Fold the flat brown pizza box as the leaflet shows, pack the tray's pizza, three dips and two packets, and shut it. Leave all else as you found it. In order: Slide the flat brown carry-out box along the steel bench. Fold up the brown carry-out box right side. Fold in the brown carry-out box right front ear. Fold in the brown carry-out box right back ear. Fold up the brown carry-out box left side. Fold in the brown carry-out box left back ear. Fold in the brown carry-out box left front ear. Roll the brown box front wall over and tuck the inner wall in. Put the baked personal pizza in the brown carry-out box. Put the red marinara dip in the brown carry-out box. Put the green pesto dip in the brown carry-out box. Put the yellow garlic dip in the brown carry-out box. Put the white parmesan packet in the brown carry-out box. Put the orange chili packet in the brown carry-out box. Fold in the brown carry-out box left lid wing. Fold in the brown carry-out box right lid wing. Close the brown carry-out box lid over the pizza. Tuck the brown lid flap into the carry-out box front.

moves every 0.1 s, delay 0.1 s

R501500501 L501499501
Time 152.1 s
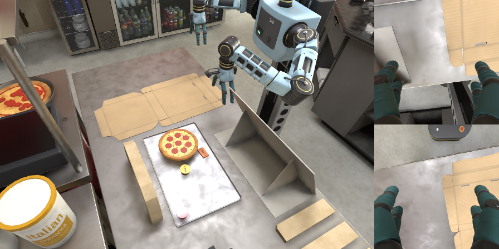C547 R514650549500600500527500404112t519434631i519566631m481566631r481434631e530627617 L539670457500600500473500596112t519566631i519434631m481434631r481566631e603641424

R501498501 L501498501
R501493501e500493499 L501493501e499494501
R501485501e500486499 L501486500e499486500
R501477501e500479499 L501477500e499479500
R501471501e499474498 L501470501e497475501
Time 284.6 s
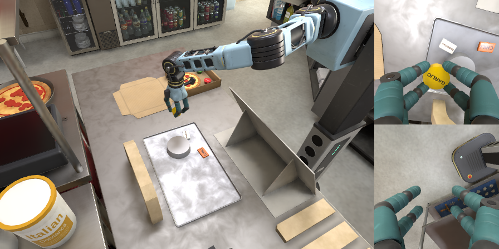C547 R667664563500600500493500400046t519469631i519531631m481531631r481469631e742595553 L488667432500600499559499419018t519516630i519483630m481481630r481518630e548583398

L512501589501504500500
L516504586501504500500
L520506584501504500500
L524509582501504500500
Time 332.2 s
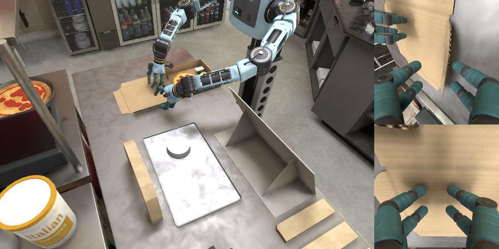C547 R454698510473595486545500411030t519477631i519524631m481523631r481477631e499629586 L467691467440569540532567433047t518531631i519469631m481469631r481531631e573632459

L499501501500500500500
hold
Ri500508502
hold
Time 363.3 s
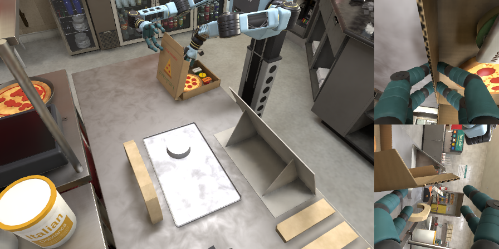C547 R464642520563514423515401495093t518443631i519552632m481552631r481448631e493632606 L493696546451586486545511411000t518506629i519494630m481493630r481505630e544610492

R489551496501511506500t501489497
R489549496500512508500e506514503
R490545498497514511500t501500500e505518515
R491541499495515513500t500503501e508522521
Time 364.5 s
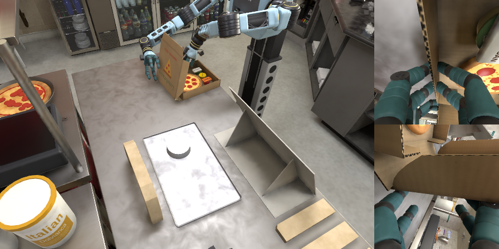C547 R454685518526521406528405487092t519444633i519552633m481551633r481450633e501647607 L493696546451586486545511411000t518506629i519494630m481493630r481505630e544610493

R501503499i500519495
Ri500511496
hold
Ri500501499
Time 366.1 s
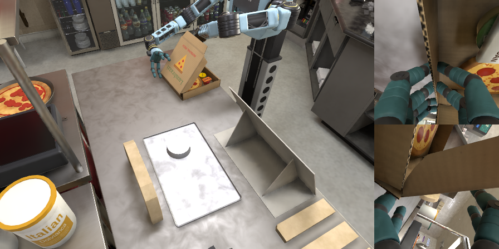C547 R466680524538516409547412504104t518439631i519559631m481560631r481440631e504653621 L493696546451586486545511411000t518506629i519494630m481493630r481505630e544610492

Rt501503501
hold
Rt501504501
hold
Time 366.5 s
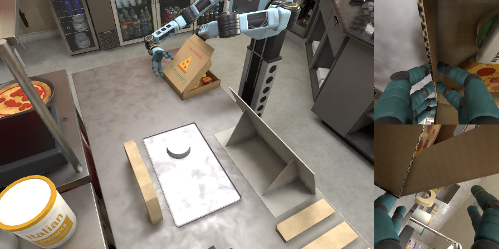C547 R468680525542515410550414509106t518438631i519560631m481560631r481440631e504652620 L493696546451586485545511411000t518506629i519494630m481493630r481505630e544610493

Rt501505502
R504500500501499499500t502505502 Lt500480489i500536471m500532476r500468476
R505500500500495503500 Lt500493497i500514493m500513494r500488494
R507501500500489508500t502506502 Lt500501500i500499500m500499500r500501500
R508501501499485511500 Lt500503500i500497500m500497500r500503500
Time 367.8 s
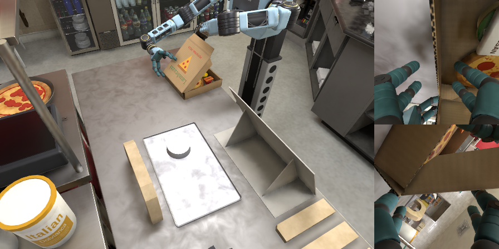C547 R471681526557524421562424522100t520444632i519560631m481560631r481440631e501648613 L498690550451586486545511411052t518534631i519466631m481466631r481534631e544606493

R505500500500494507500t499498500 L558468518502496496500e501484500
R507502501501492510500t500497500 L566470512503500492500
R508502501501489513500t500497499 L569473503505506488500
R509503501501487516500i500499500 L570477494506512485500
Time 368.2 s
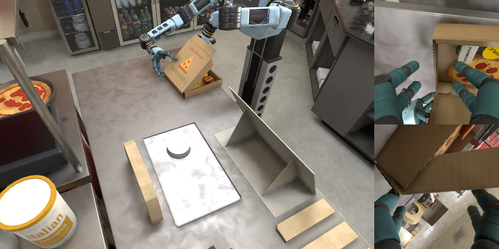C547 R472682526560528425565428525103t519442632i519561631m481560631r481440631e500647612 L513681555455588487547511412052t518534631i519466631m481466631r481534631e544602493

R508503501502487517500 L566480490507515484500
R506502501501491513500 L548487491505512488500
R504500501501495508500i500498500 L527493495
hold
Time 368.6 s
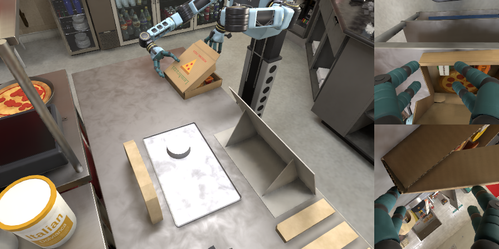C547 R475683527563540434572439533105t519440631i519561631m481560631r481440631e499644610 L534675552468595498536511407052t518534631i519466631m481466631r481534631e549599481

R501499501500499501500
Ri500499501 L502500501500500499500
hold
hold
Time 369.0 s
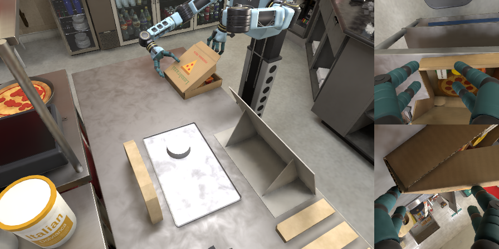C547 R475683527564542435573441534104t519440631i519560631m481560631r481440631e499644610 L537674552470596500534510407052t518534631i519466631m481466631r481534631e550598480

hold
hold
R503499501
hold
hold
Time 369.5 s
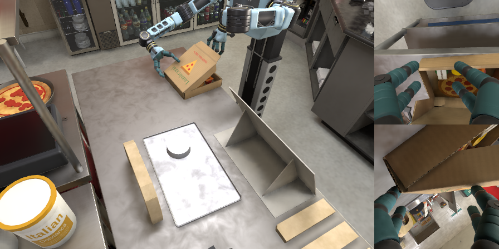C547 R475683527564542435573441534104t519440631i519560631m481560631r481440631e499644610 L537674552471596500534510407052t518534631i519466631m481466631r481534631e550599480

R502499500
hold
Ri500500499
hold
R503500501500499504500i500501499 L504496498500501497500t500512500i500488500m500488500r500512500
R506502501501496510500 L509489495500504492500t500524500i500476500m500476500r500524500
R508503502502493515500i500501500 L514483492501508487500t500524500i500475500m500475500r500525500
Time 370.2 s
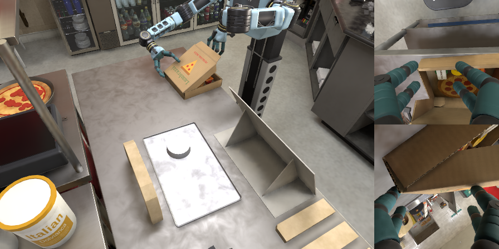C547 R476683527563544436575444535104t519440631i519560631m481560631r481440631e499644612 L538673551474596500533509406071t518544632i519457632m481458631r481543631e550598479

R509504503502492518500e496496512 L516481489501512485500
R509504503502492517500e495495510 L514484486499519486500
R508504502502492516500 L510489482497529489500
R508504502503492514500 L505493478496537492500
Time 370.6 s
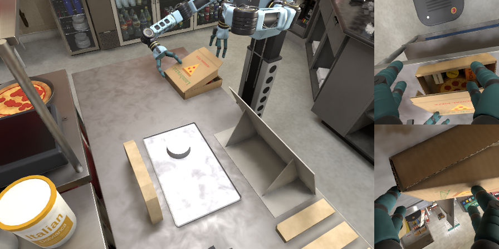C547 R478685528559557443581458540105t519440631i519561631m481560631r481440631e497643615 L542668547489599502515504401104t518560631i519440631m481440631r481559631e555597472

R508505502503493513500 L501496476496543493500e517498480
R506503501502495511500 L496502474497545494500e517501481
R504501500501496507500 L489509473500545494500e516508483
Ri500500501 L483515473502545494500e515512483
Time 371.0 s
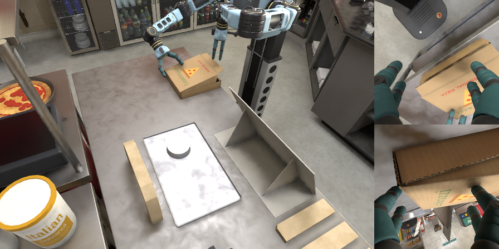C547 R480686528555566448583466544105t519440631i519561631m481560631r481440631e497642617 L542668540497600502473501404104t518560631i519440631m481440631r481560631e559597467

L478519472503545495500
L476521472504545495500
L476522473504544495500
L479523477503536496500
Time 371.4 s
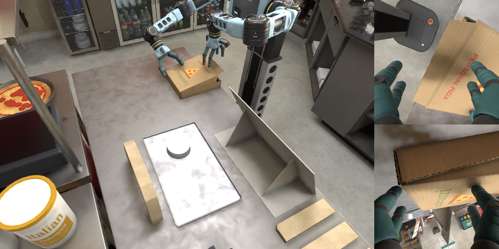C547 R480687528554567449583467545105t519440631i519561631m481560631r481440631e497642617 L534674531506600506430508430104t518560631i519440631m481440631r481560631e564601462

Ri500499500 L484525483502523498500
R499499497504507502500 L490521490
R494499490510520506500 L495513496
R490498483516531508500 L499506499
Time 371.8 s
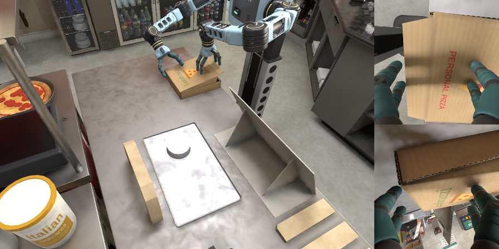C547 R479687527549570449586467538104t519440631i519560632m481560631r481440631e496642618 L529682526511599506414513451104t518560631i519440631m481440631r481560631e564607461

R488497478519538510500 Lt500501500
R488496476520540510500
R487496475521541511500
R487497474521541511500
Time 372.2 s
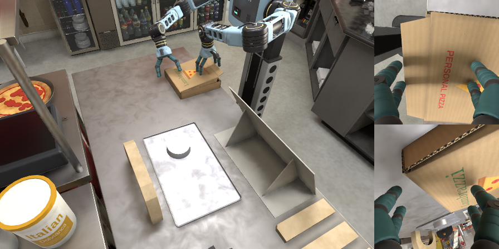C547 R474687521523584451596472497104t519440631i519560632m481560631r481440631e495639618 L529682526510599506414512451105t518560631i519440631m481440631r481560631e564607461

R486497474521542511500
R488498473521542510500e503480446 Lt500500499
R491501473521542509500e510480436
R499507472520541504500
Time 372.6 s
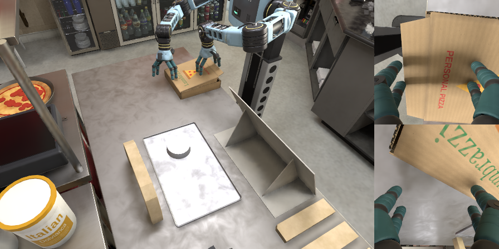C547 R469687513495595470585488448104t519440631i519560632m481560631r481440631e494633606 L529682526510599506414512451105t518560631i519440631m481440631r481560631e564607461

R510516471518542497500
R516517476514535493500 Lt500500501
R515514486509523494500
hold
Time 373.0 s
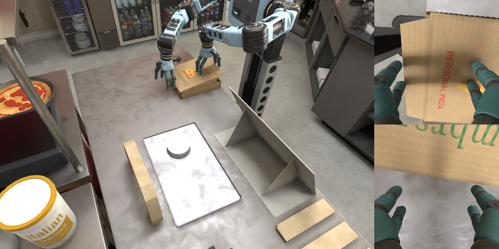C547 R470691504490599492555499416104t519440631i519560631m481560631r481440631e501629582 L529682525510599506414512451105t518560631i519440631m481440631r481560631e564607461

hold
hold
hold
hold
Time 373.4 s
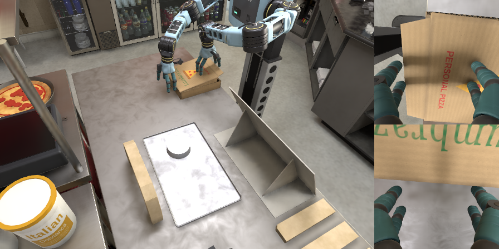C547 R471692504491599495550500413104t519440631i519560631m481560631r481440631e505629577 L529682525510599506414512451105t518561631i519440631m481440631r481560631e564607461

hold
Lt500499499
R501499502 L500500502
hold
hold
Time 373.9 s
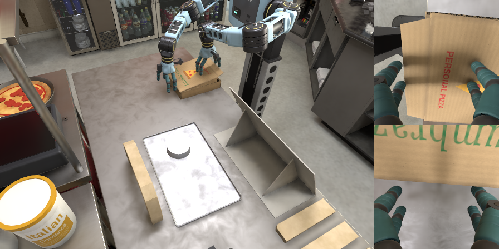C547 R471692503491599495550500413104t519440631i519560631m481560631r481440631e505629577 L529682525510599506414512450104t518560631i519440631m481440631r481560631e564607461

Lt500501501
hold
hold
R501500506499503500500 L500499499501503499500
R501500510499505500500 L499498496501505498500
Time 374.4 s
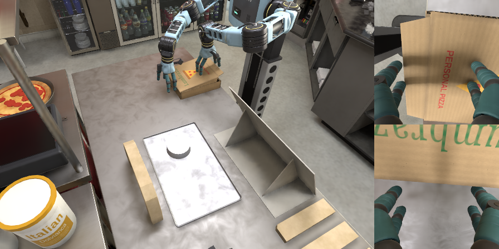C547 R471692504491599495550500413104t519440631i519560631m481560631r481440631e505629578 L529682526510599506414512451105t518560631i519440631m481440631r481560631e563607461

R501501514500507500500 L498498494502507497500
R502501515500507500500 L497499494501507498500t500500499
L499502496498506503500
R501500507500503500500 L501505499494503510500
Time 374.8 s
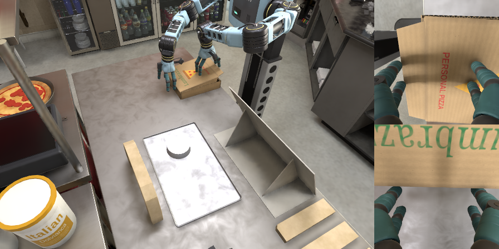C547 R472693507490599495544500410104t519440631i519560631m481560631r481440631e502630582 L528682524513599507411515456105t518560631i519440631m481440631r481560631e564608461

L503508501492501515500e500492500
L504508502492500518500
L504508503492500517500
L504508503493500516500
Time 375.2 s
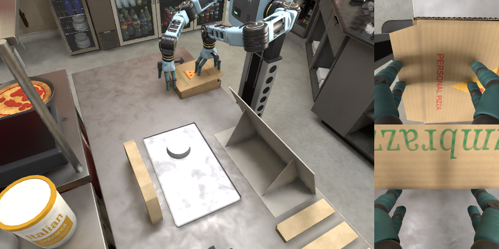C547 R472693508490599496541500409105t519440631i519561631m481560631r481440631e501631583 L528684523500600500409499458105t518560631i519439631m481440631r481560631e564606461

L504509503493500514500
L505509503493500513500
L506510504494500511500
L507512504496500509500
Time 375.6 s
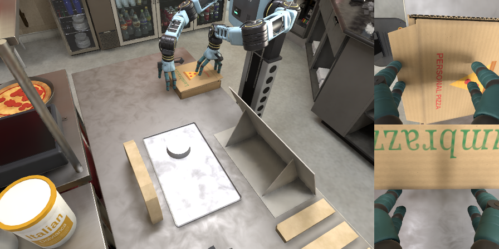C547 R472693508490599496541500409105t519440631i519561631m481560631r481440631e502631583 L528687524483598492411481459105t518560631i519439631m481440631r481560631e563606462

L505513503497500507500
L501513501498500505500
L495507498497500505500
L490498495497500506500m500501501
